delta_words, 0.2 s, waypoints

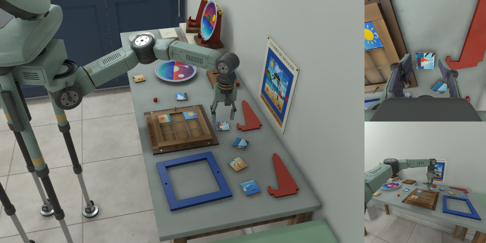R 163 908 1112, 0 100 0, 100 0 4, 63. Base. Camera 959, 0 64 77, 100 0 0

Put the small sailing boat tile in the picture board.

R down 16 away 1 tipaway 0
